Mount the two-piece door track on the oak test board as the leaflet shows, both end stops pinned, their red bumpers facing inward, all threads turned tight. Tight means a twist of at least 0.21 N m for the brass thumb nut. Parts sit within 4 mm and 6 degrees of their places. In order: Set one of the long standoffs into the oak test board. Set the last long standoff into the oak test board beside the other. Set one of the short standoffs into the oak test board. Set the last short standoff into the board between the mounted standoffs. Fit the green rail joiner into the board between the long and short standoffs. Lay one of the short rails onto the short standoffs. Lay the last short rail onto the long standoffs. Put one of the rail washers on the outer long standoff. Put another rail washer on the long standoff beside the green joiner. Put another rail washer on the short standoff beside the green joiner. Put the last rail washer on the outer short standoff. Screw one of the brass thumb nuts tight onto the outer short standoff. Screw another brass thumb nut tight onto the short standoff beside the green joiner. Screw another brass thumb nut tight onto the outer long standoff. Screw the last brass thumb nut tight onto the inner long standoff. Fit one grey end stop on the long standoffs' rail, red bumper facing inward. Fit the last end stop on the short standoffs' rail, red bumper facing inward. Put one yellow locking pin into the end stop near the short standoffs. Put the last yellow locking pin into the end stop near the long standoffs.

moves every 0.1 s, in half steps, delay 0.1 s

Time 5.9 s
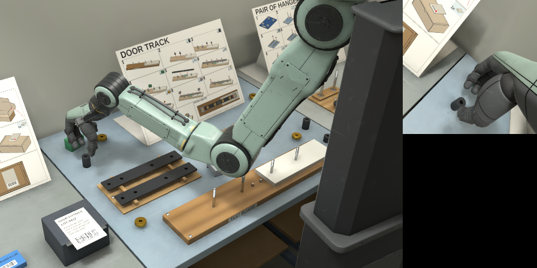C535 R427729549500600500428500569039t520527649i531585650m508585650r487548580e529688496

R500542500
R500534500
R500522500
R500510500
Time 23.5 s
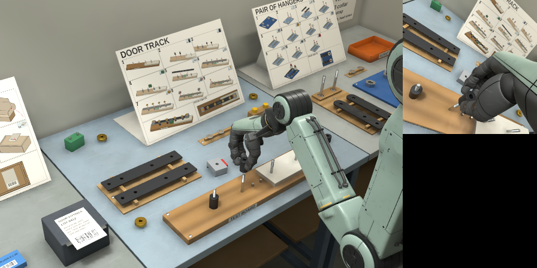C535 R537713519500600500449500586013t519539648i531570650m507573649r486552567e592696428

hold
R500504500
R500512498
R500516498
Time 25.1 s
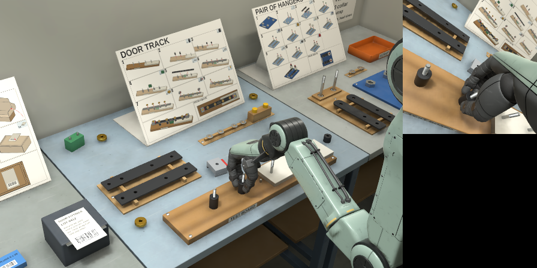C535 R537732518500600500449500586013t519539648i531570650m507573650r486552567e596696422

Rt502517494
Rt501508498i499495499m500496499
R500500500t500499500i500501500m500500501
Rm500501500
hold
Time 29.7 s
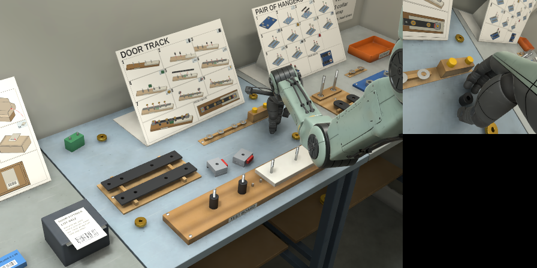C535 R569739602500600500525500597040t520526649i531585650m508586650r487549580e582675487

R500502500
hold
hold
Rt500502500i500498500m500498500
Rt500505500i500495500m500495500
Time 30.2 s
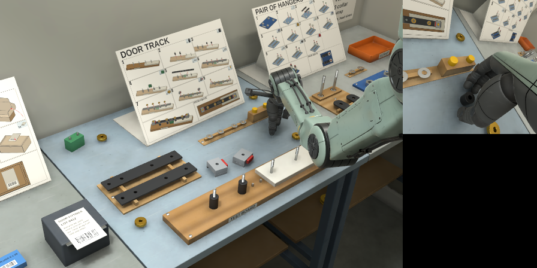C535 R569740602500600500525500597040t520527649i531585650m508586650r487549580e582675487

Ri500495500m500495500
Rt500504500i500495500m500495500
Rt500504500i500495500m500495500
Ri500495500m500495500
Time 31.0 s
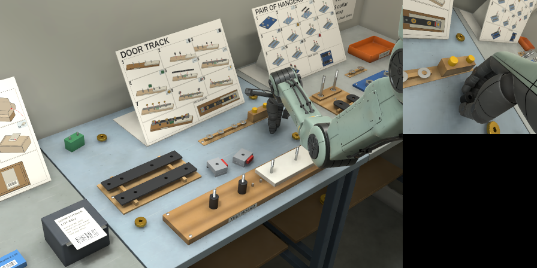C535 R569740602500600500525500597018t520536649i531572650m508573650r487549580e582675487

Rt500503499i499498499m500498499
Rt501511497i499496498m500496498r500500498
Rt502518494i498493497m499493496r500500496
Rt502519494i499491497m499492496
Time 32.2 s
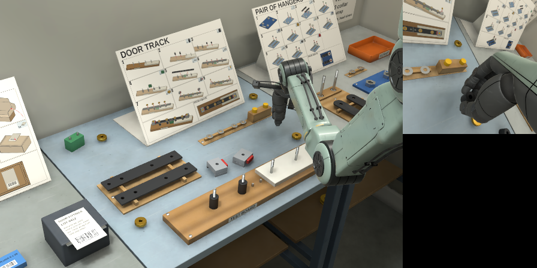C535 R571725590500600501513499599014t520538648i531571650m508572649r487550570e586683476

R517464410498472500500
R518466402498470500500
R519468396498468500500
R519472396498468502500r500501499
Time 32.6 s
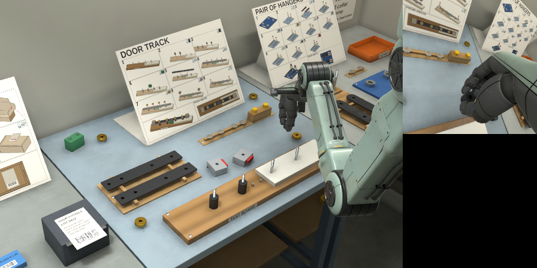C535 R575717569500600501491499600014t520538648i531571650m508572649r487551568e590691459

R515480407496472501500
R511492427496478499500
R509504453498484500500
R505510472
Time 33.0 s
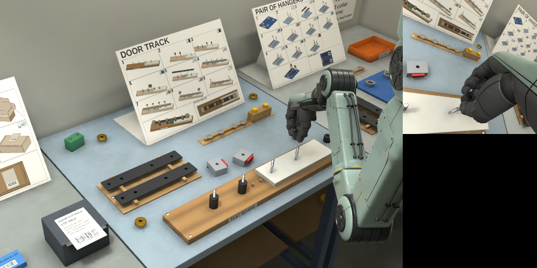C535 R578715553500600501474499597014t520538648i531571650m508572649r487552567e593694447

R502508488498496500500
R500502498498498500500
hold
R500500500t501517495
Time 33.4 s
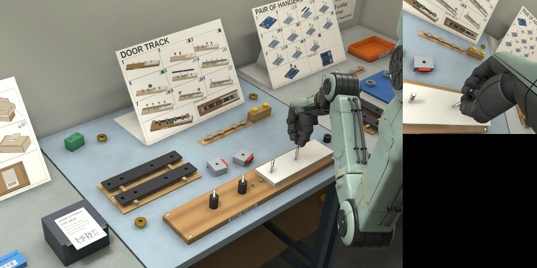C535 R578716551500600500473500596014t520538648i531571650m508572649r487552567e593694446

R500502500
R500508498
R500514498
R500518500
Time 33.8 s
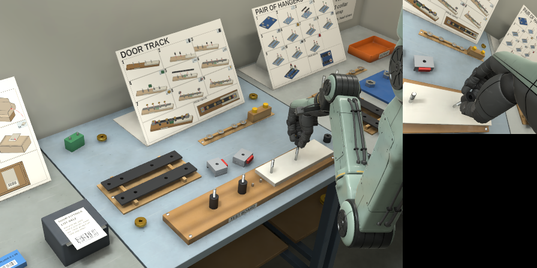C535 R579718551500600500473500596014t519538648i531570650m508572649r487552567e593695445

R500518500
R498520500
R498522500
R500530498
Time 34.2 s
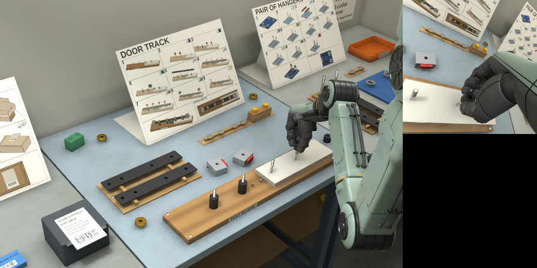C535 R578722551500600500473500596014t519538648i531570650m508572649r487552567e593695443

R500534498
R500532500
R500528500
R500520498
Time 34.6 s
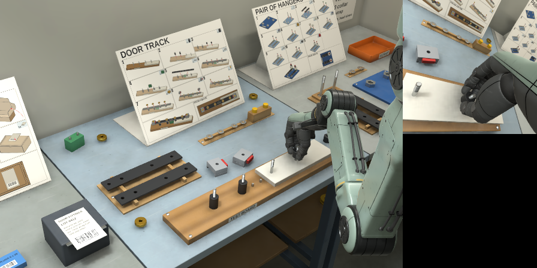C535 R578729551500600500473500596014t519538648i531570650m508572649r487552567e593695441

R500512498
hold
hold
hold
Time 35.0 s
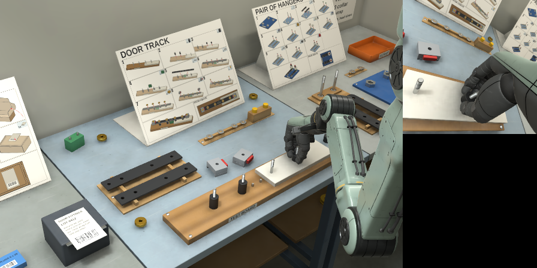C535 R578731551500600500473500596014t519538648i531570650m508572650r487552567e593695440

R500500500t501511497i499494498m500495498
Rt500502500i500499500m500499500
Rt500499500i500501500m500501500
hold
Rt500500499i500501500m500501500
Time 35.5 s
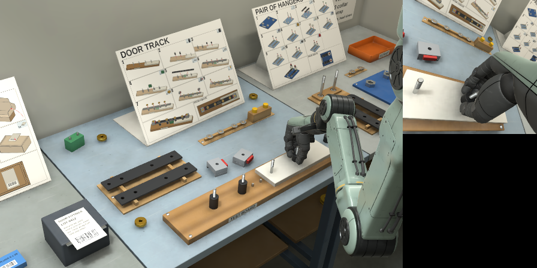C535 R578731551500600500473500596018t519536648i531572650m507574650r487552567e593695440

Rt500499500i500501500
Rt500496500i500504500m500504500
Rt501491500i500512499m500509499r500498505
Rt501490500i500514499m500513499r500497508
Rt501493500i500510500m501509500r500498509
Rt500498500m501504500r500499507
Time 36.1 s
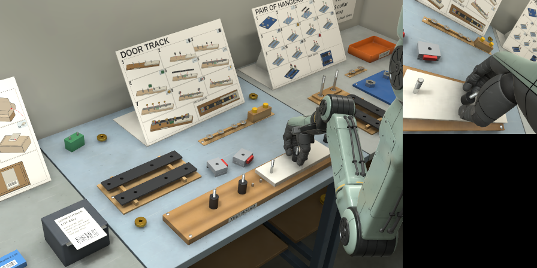C535 R578731551500600500473500596038t519527648i531584649m508584649r487549573e593695440

hold
Ri500499500m500499500r500499503
hold
Rr500500501
hold
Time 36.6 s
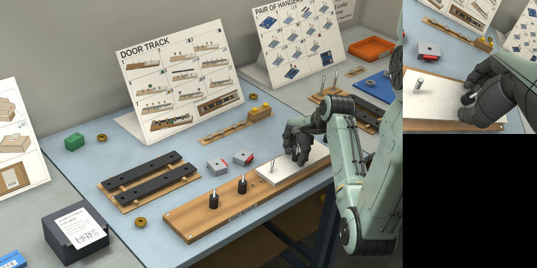C535 R578731551500600500473500596040t519526648i531586650m508586649r487548580e593695440

hold
R500480500
R502460502
R515450517500502500500
R534452537498504500500
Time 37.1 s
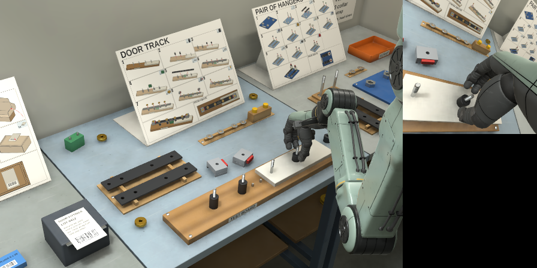C535 R580724553500600500473500596040t519526648i531586650m508585649r487548580e594695444

R557478565498508502500
R575510587500510500500
R583526592500510500500
R583530591500510500500
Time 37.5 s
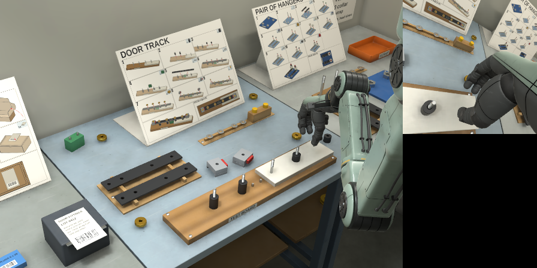C535 R594724570499600499479501598040t519526648i531586650m508585649r487548580e597691460

R578530585502510498500
R567530575502508498500
R549528554502506498500
R529524532
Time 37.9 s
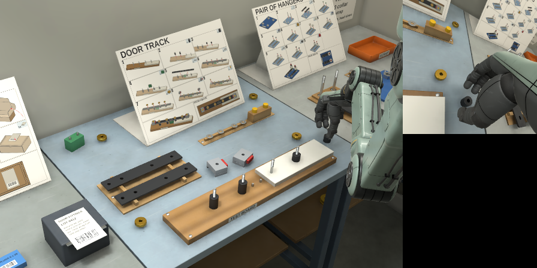C535 R609730586499600498485501599040t519526648i531586650m508585649r487548580e603684474

R514514515502502498500
hold
hold
hold
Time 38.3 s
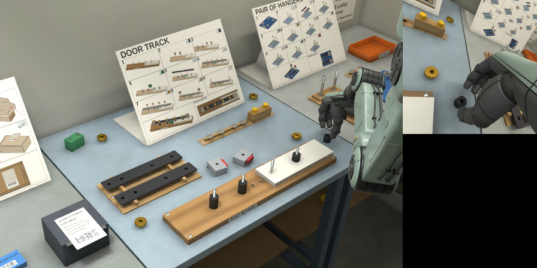C535 R611732588500600499486501599040t519526648i531586650m508585649r487548580e603683475

R498512500
R498522500502500500500
R498528500
R500528500
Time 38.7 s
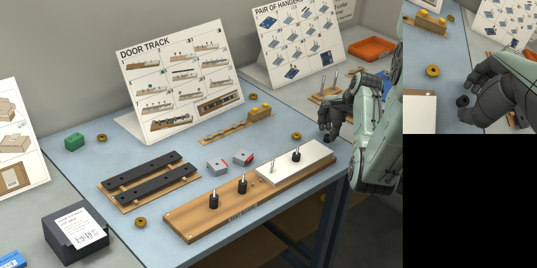C535 R610737588500600500486500599040t519526648i531586650m508585649r487548580e603684474

R500524500
R500516500
R500508500
hold
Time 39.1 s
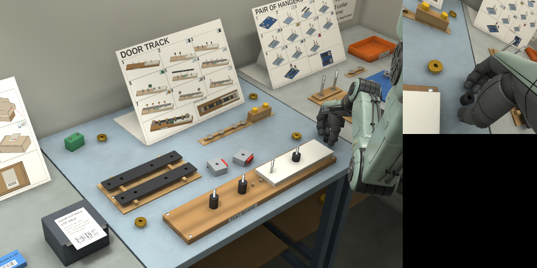C535 R610740588500600500486500599040t519526648i531586650m508585649r487548580e603684474

hold
Ri500498500m500499501
Rt500504501i500495500m500496501
Ri500495500m500495500
Rt500504500i500495500m500494500
Rt500505500i500495500m500494500
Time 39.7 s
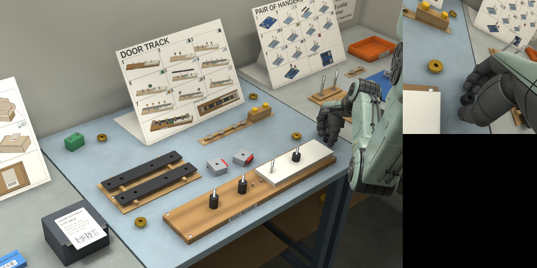C535 R610740588500600500486500599033t519529649i531581650m508581650r487548580e603684474

Rt500505500i500495500m500495500
Ri500495500m500494500
Rt500505500i500495500m500494500
Rt500505500i500495500m500494500
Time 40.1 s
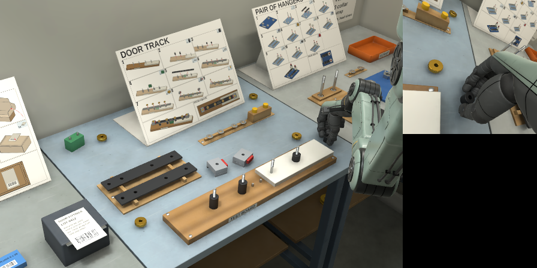C535 R610740588500600500486500599021t520534649i531575650m508575650r487548580e603684474

Rt500502500i500494500m500499500
Rt500500499i500494500m500500499
Rt500506498i499498499m500496498
Rt501514496i499497498m500493497r500500497
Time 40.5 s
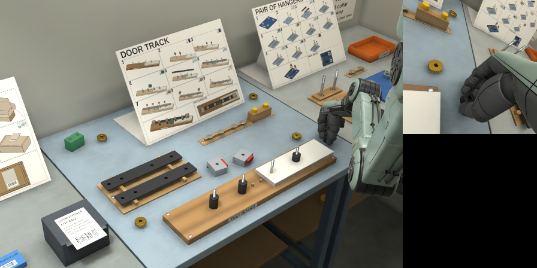C535 R610739588500600500486500599018t520534649i531570651m508573650r487548580e603684474

Rt501515497i499497498r500500496
R498498498t501515496i499495498m499493497
R498484498t501515496i499493498m499492497r500500497
R493466493500498500500r500500497
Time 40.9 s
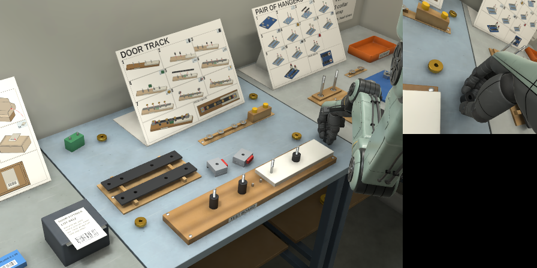C535 R610739588500600500486500599015t520537649i531571650m508572650r487548576e603684474

R476448477500496500500r500500497
R455440455500494500500r500501497
R436442437500490500500t501516496m500491497r500501497
R422450425498488500500t501518495i498492497m500490496r500501497
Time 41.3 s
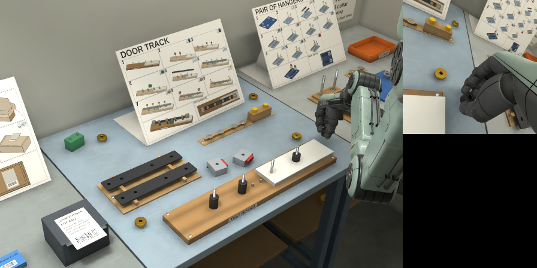C535 R603728581500600501482499598015t520537649i531571650m508572650r487549572e600688466

R418456418498488500500t501520494i498491497r500501497
R416462415498488500500r500501497
R416466415498488502500m499489496r500501498
R414466415498488502500r500501498
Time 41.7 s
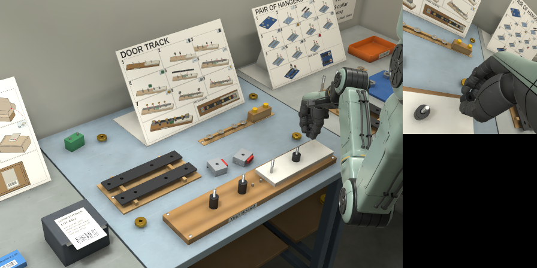C535 R585718563501600501474499596014t520538649i531571650m509572650r487550568e594693452

R414466415498486500500
R416472415498486500500
R421486420498488502500
R431504430498490502500
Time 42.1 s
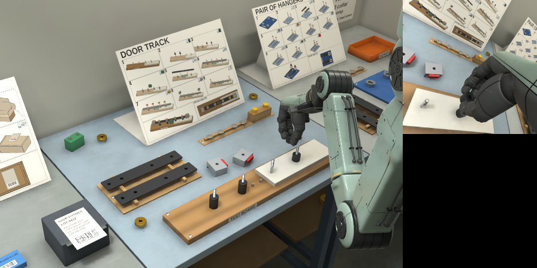C535 R567712544501600501465499594014t520538649i531571650m508571651r487551567e592695440

R453520455498492502500
R477528480
R493520493
R498508498
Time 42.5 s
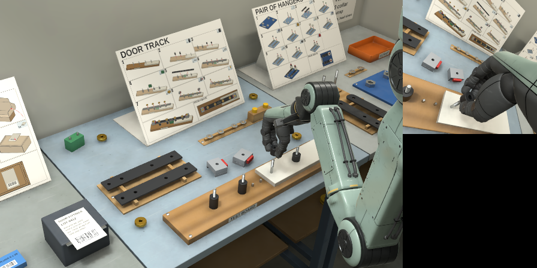C535 R559716536501600501460500592014t520538649i531571650m508571651r487551567e592696434

hold
hold
R502508502500500502500
R501516504
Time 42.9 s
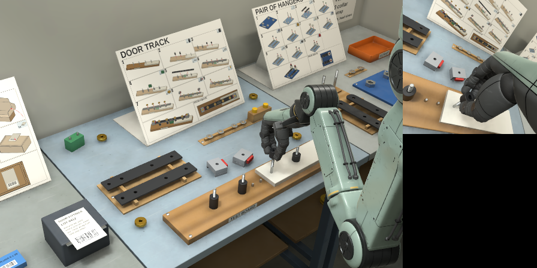C535 R559717536500600500460500592014t520538649i531571650m508571651r487551567e592696434

R502518502
R500520500
R500528500
R498534500
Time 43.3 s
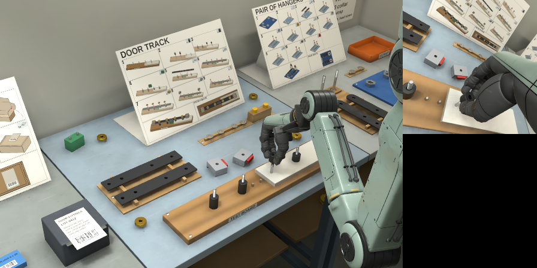C535 R559722536500600500460500592014t520538649i531571650m508571651r487551567e592696432

R500538500
R500538500
R500528498500500500500
R500518498
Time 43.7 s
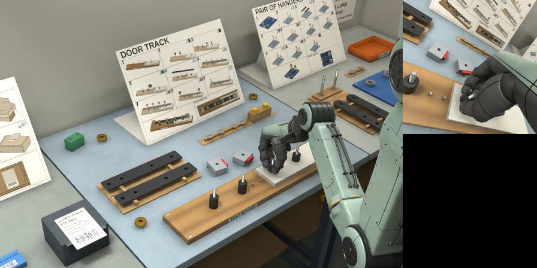C535 R559730536500600500460500592014t520538649i531571650m508571651r487551567e593696429

hold
R500502500
hold
hold
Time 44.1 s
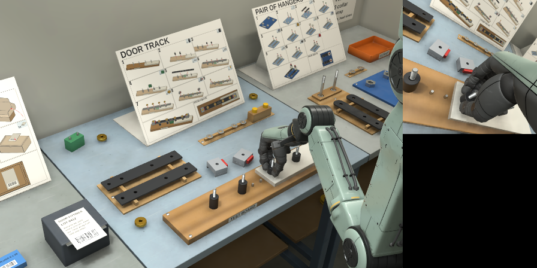C535 R559731536500600500460500592014t520538649i531571650m508571651r487551567e593696429

Rt500510498i499495499m500495498
Rt501500500i500499500m500499500
Rt500499500i500501500m500501500
hold
Rt500500499i500501500m500501500
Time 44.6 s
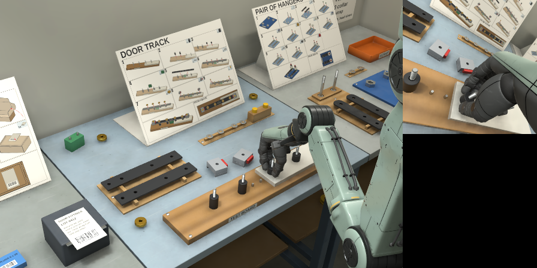C535 R559731536500600500460500592018t520535649i531572650m508573651r487551567e593696429

Ri500501500m500501500
Rt500496500i500506500m500506500r500500501
Rt499492500i499511499m500511499r500498506
Rt499490500i500512500m500512499r500497509
Rt500493500r500498509
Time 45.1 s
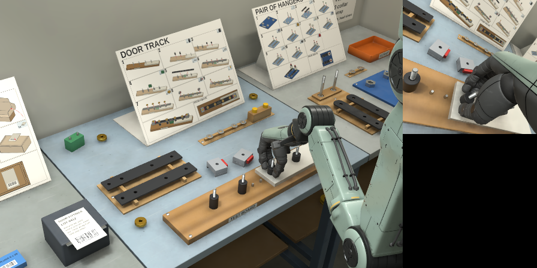C535 R559731536500600500460500592031t520530649i531580650m508581650r487550570e593696429

Rt500498500i500504500m500503500r500499507
hold
hold
Rr500500501
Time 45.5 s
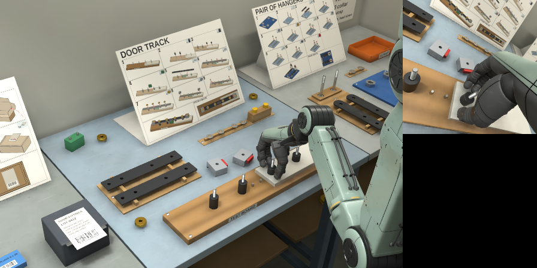C535 R559731536500600500460500592041t520526649i531586650m508586650r487548579e593696429

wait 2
R498484500t500499500i500501500m500501500
R496464499
R486442499500498500500i500501500
R469430500500496500500
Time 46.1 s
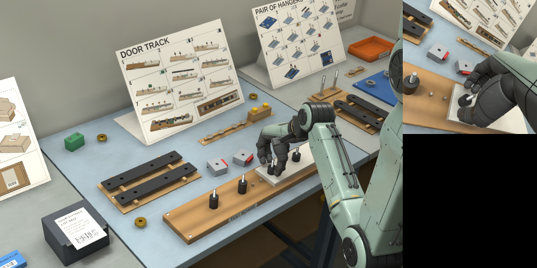C535 R558726536500600500460500592042t520526649i531586650m508587650r487548579e593696431

R433448502498492500500
R396478499498488500500
R378498498500486500500
R378504498500486500500
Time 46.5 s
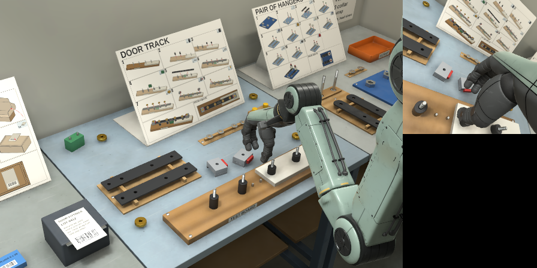C535 R541717536500600500454500589042t519525649i531587650m508587650r487548579e588695440

R381506496500486502500
R381508496500486502500
R380510498500486502500
R378510498500486502500
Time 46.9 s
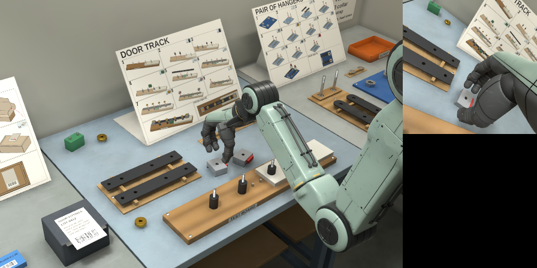C535 R515718535501600499445501583042t519525649i531587650m508587650r487548579e578693448

R378510498500486502500
R380508498502486502500
R382508499502486502500
R380508498502486502500
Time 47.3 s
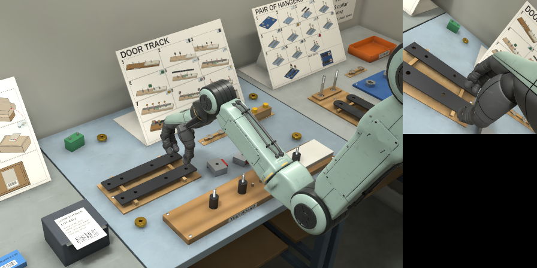C535 R488720534501600499436501577042t519525649i531587650m508587650r487548579e565688455

R380508498502486502500
R380510498500486502500
R382510501500486502500
R386510499502486502500
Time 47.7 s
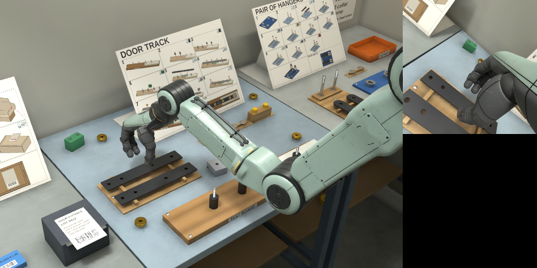C535 R461722533501600499428502570042t519525649i531587650m508587650r487548579e549678463

R398510500502488502500
R411512500502490502500
R433514502501492504500
R455516502
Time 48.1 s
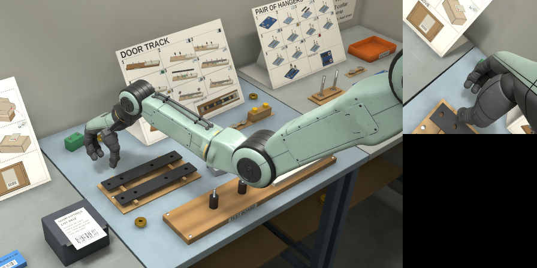C535 R440724532501600499422502563042t520525649i531587650m508587650r487548579e535666468

R477512502502498502500
hold
hold
hold
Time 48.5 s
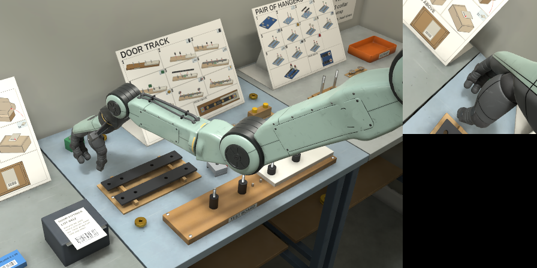C535 R435726532501600500421500562042t520525649i531587650m508587650r487548579e532664469

hold
hold
B502500500
B509500500
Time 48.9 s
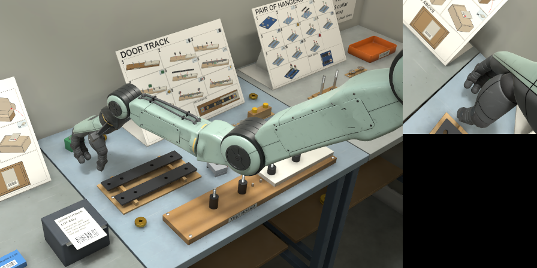C535 R435726533500600500421500562042t520525649i531587650m508587650r487548579e532664469

B521500500
B534500500
R497506508498500500500 B543500500
B550500500
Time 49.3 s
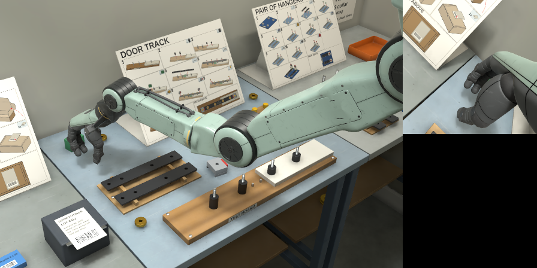C535 R429726544500600500421500562042t520525649i531587650m508587650r487548579e526664481

B553500500
B551500500
B546500501
B539500501
